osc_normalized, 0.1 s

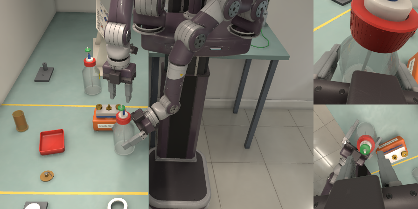R 389 -273 264, -1 1 -100, -26 -96 0, 44. L 387 -282 71, 43 -82 -38, -88 -47 1, 94. Base. Camera 1201 -173 888, -78 2 -63, -1 100 4

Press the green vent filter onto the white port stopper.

[-0.094, -0.035, 0.079, 0.000, 0.000, 0.000, 0.06, 0.000, 0.000, 0.000, 0.000, 0.000, 0.000, -1.00, 0.000, 0.000, 0.000]
